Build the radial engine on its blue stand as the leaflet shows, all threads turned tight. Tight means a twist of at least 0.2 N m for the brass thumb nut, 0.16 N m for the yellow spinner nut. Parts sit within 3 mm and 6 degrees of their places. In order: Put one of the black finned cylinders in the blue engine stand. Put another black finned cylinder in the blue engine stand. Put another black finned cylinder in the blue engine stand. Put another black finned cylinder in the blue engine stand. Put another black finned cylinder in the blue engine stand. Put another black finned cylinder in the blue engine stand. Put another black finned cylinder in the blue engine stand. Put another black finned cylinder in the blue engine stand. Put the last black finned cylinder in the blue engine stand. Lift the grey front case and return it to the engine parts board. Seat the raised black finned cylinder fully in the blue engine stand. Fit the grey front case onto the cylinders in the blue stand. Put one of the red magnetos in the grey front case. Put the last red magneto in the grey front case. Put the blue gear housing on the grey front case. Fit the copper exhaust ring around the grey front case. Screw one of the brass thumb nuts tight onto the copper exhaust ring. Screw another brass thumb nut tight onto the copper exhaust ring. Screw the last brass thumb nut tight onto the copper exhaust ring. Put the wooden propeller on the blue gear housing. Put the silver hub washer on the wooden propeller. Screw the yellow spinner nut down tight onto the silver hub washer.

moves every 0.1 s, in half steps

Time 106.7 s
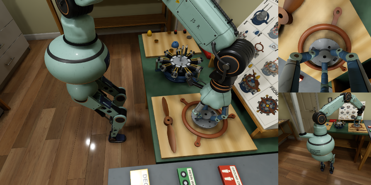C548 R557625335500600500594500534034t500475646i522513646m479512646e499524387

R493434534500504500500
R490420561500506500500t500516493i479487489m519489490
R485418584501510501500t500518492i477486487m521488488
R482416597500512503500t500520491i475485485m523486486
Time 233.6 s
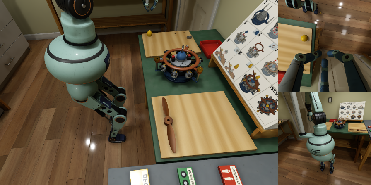C548 R511602528501600500529500596018t500483647i514508646m485508646e470483474

R460496550501496501500
R476498529
R489500515
R497500506
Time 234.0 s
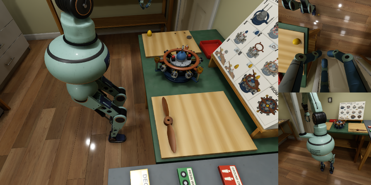C548 R505601535500600500527500596018t500483647i515508646m485508646e468484478

hold
hold
R501488496
R504472487501498499500
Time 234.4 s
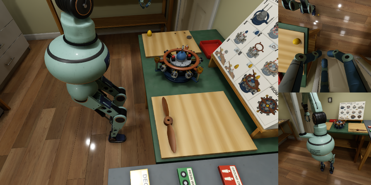C548 R505600535500600500527500596018t500483647i515508646m485508646e468483477

R510448463503498494500
R518432435504500493500
R526436413505500491500
R531454398508500488500
